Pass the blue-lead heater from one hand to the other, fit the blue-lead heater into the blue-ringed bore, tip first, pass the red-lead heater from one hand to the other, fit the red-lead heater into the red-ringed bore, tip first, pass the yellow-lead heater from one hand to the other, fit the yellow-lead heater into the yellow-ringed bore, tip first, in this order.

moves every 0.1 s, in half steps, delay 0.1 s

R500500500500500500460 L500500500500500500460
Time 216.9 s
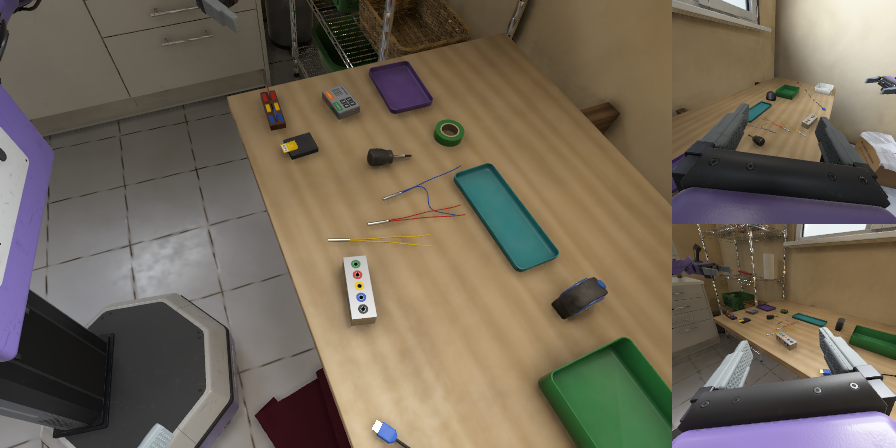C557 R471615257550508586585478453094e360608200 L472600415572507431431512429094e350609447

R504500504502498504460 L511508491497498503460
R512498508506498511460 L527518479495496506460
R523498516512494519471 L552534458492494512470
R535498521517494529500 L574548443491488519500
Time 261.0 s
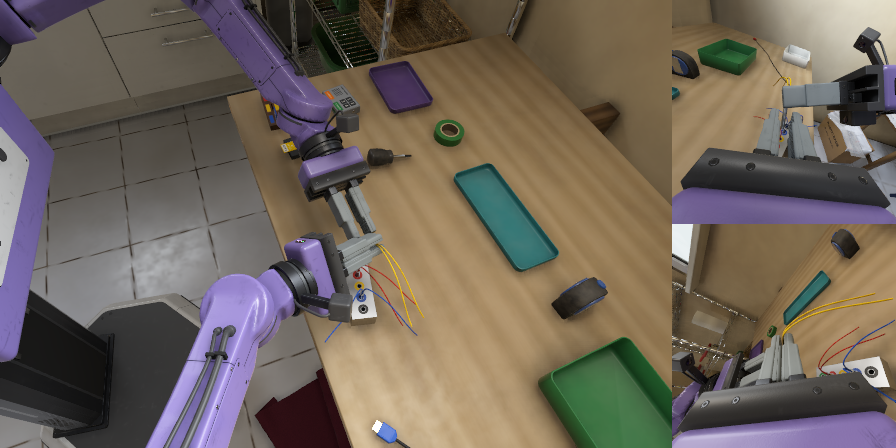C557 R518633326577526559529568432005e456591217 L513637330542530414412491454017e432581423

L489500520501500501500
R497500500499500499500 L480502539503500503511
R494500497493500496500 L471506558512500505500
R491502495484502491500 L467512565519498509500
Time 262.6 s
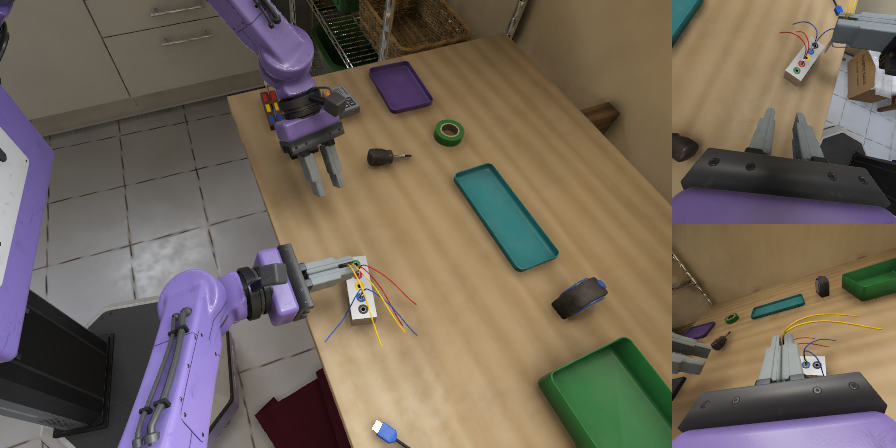C557 R508642319590525537537505407005e462586227 L500646359531580448416497446028e425545405

R494514497488502492500
L500500500
hold
hold
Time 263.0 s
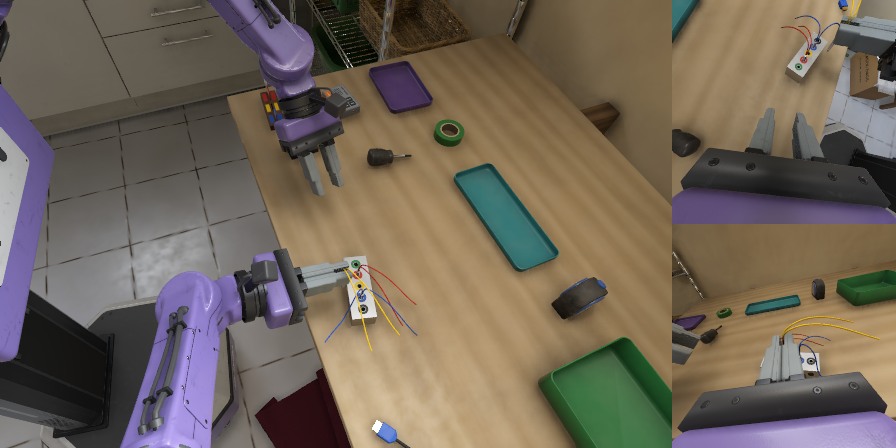C557 R508644319591523535536499407005e464586229 L500647359530580449416497446028e425545404

hold
R517502508
R533504514
R542512517
R534520513
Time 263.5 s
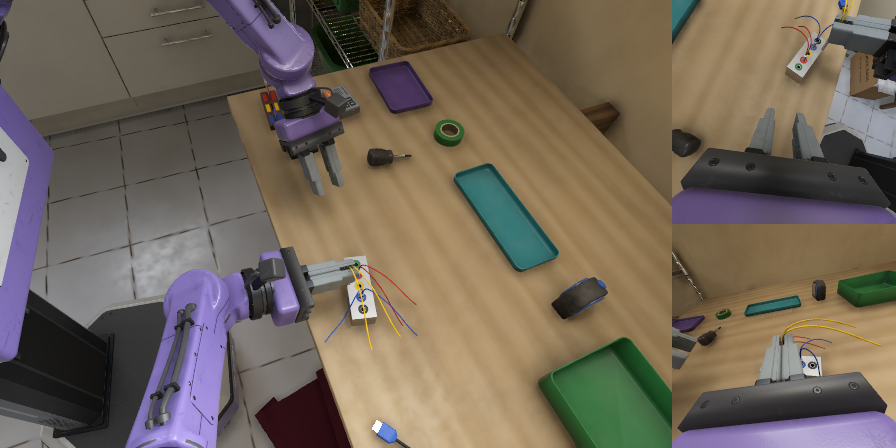C557 R512645321591523535536499407005e464587231 L500647359530580449416497446028e425545404

R522526509
R510528504
R501520501
R500510500
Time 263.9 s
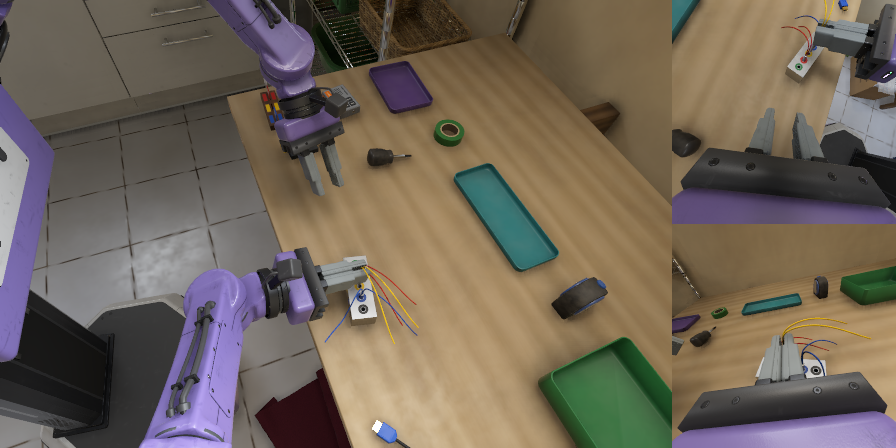C557 R515649322591523535536499407005e465589233 L500647359530580449416497446028e425545404

hold
hold
hold
hold
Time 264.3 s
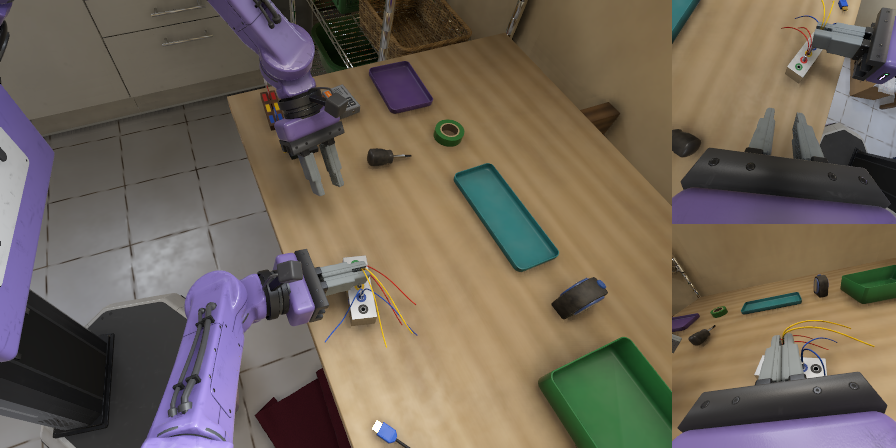C557 R515650322591524535536499407005e465589233 L500647359530580449416497446028e425545404

hold
hold
R500502500
R500504500
R500506500
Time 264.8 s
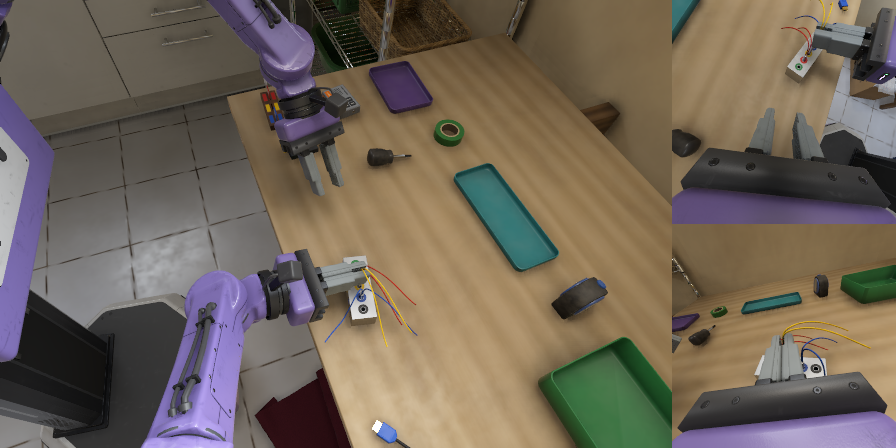C557 R515650322591523535536499407005e466589233 L500647359530580449416497446028e425545404

R499506499
R499506499
R500506500
R500506500
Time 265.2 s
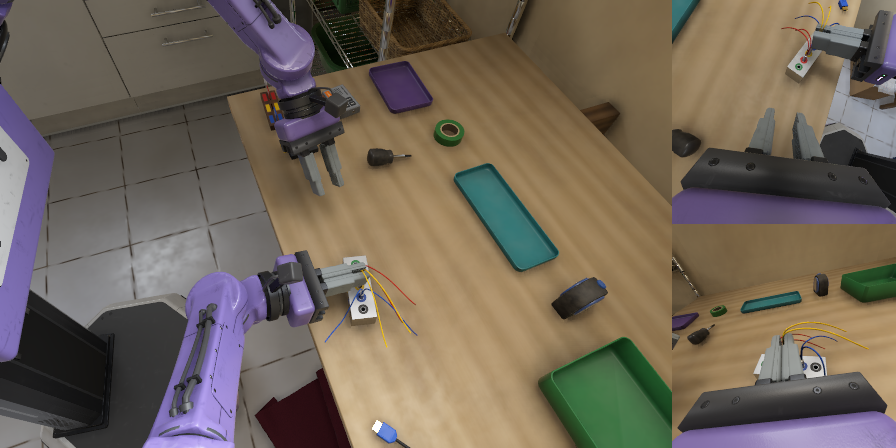C557 R515651322591523535536499407005e466590234 L500647359530580449416497446028e425545404

R500510500
R500510500
R500512500
R500512500
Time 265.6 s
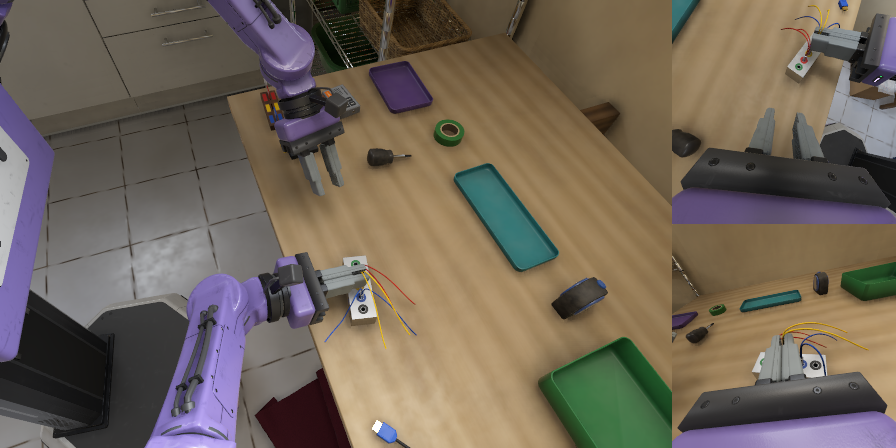C557 R515653322591523535536499407005e466591234 L500647359530580449416497446028e425545404

R499514499
R500514500
R500514500
R500514500
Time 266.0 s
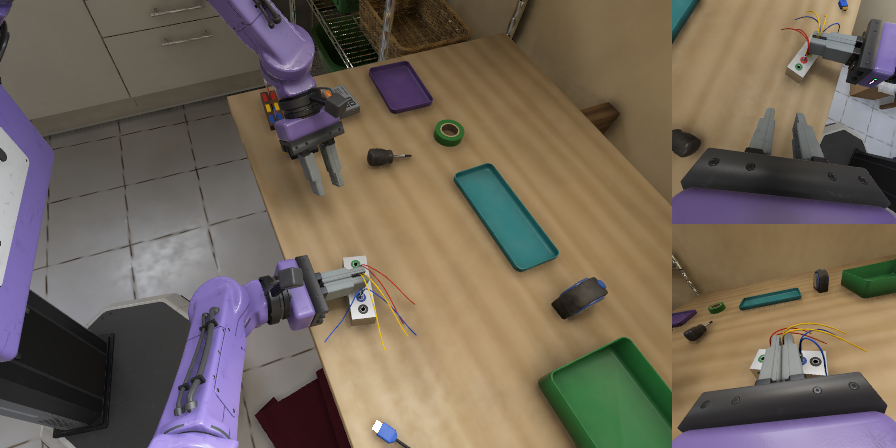C557 R515655322591524535536499407005e466592235 L500647359530580449416497446028e425545404

R499512499
R499510501
R500508500
R500506500
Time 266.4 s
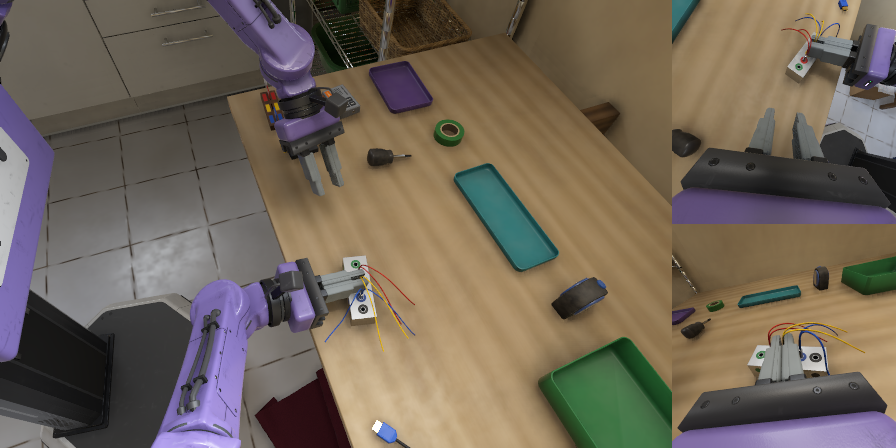C557 R515657322591523535536499407005e466593236 L500647359530580449416497446028e425545404

hold
hold
R500504500499500501510
R500504500499500501505
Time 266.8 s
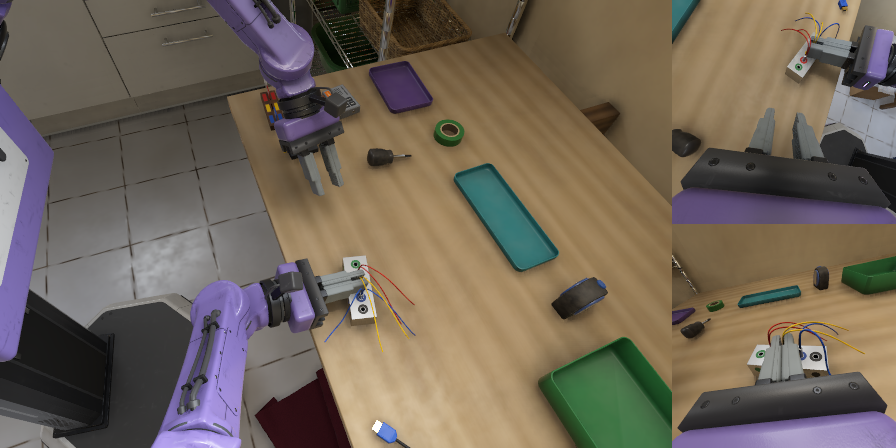C557 R515657322591523535536499407014e466593236 L500647359530580449416497446028e425545404

R500502500
hold
hold
hold
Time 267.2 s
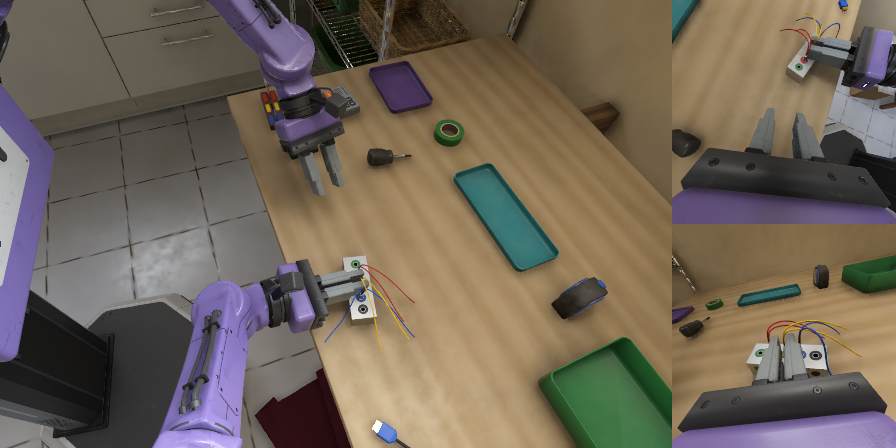C557 R515657322591524535536499407010e466593236 L500647359530580449416497446028e425545404

hold
R480492492
R461484486500500503500
R454474482498500509500
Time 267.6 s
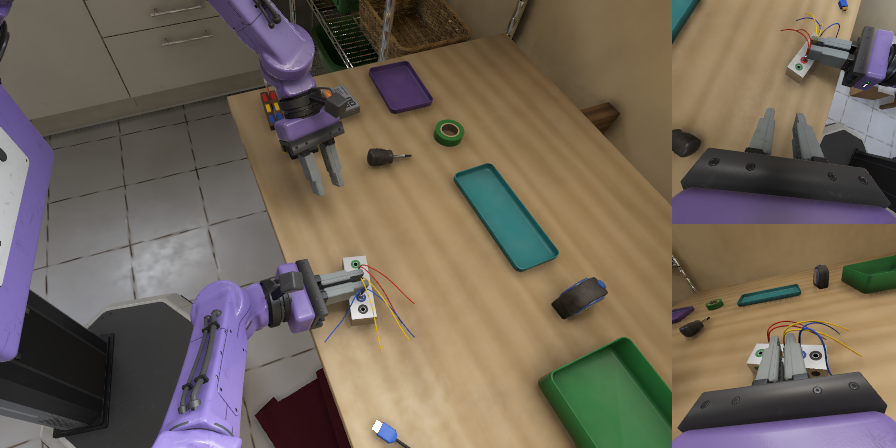C557 R513657321591524535536499407010e466593234 L500647359530580449416497446028e425545404

R461470483495500517500
R474470490491500524500
R484470494490500529500
R489472498488500530500
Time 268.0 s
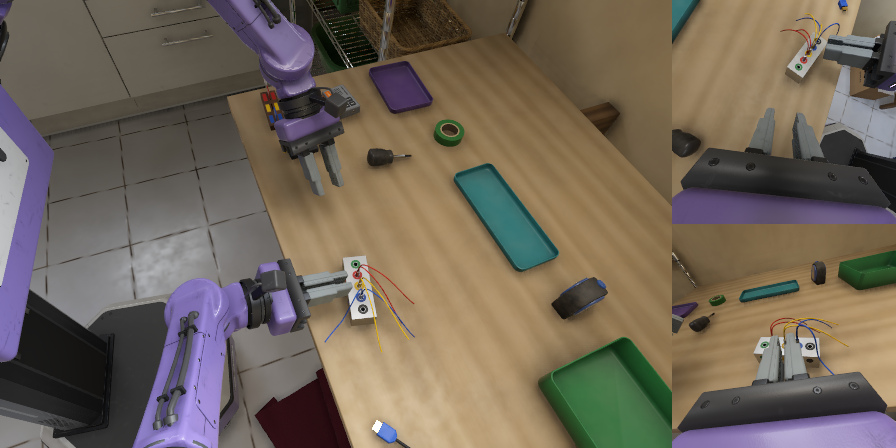C557 R507651318587536534536500407010e464587229 L500647359530580449416497446028e425545404

R489472498487500532500
R487470496487500532500
R484466494486500533500
R480462492484500537500
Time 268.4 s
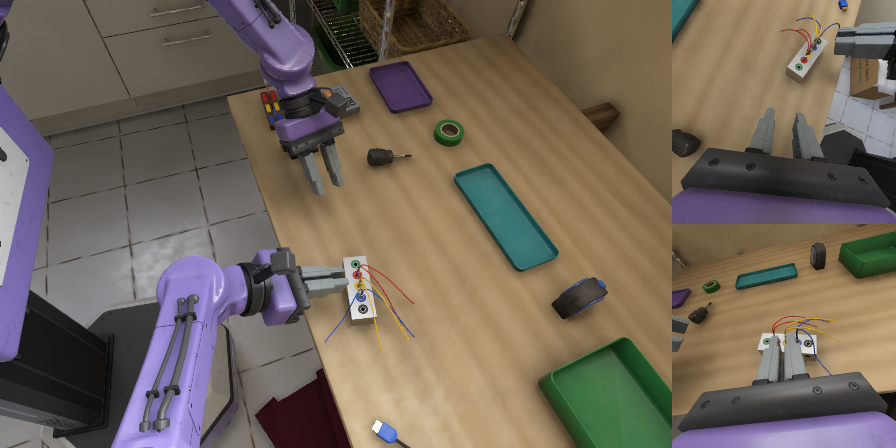C557 R505647318579554530536499407010e461579226 L500647359530580449416497446028e425545404

R477460490485500540536
R476458491485500543500
R476460491485500540500
R479466494487500534500
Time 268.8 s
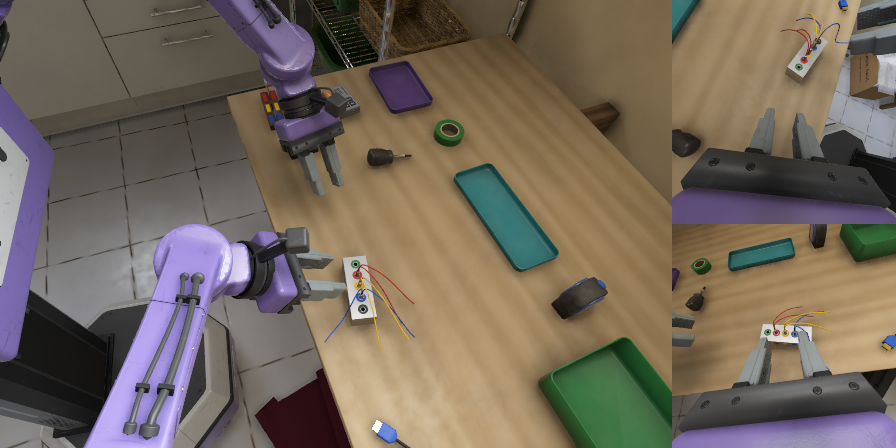C557 R501641316566571525536499407046e458571224 L500647359530580449416497446028e425545404

R483476495491502524500
R490486496495502514500
hold
hold
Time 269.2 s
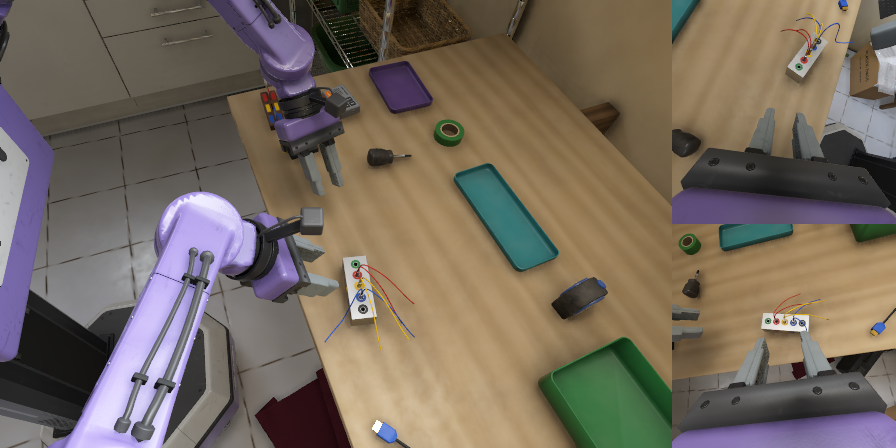C557 R498637315556580521536499407046e457568224 L500647359530580449416497446028e425545404

hold
hold
hold
hold
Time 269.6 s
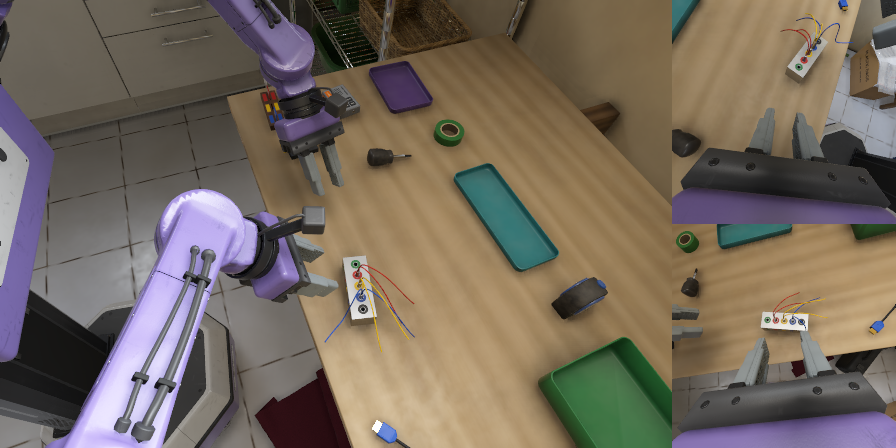C557 R498636315556580521536499407046e457568224 L500647359530580449416497446028e425545404

hold
hold
hold
hold
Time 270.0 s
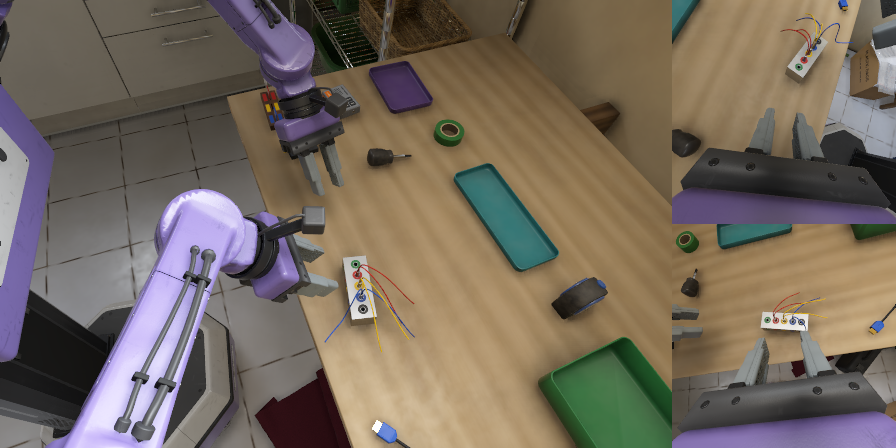C557 R498636315556580521536499407046e457568224 L500647359530580449416497446028e425545404

done
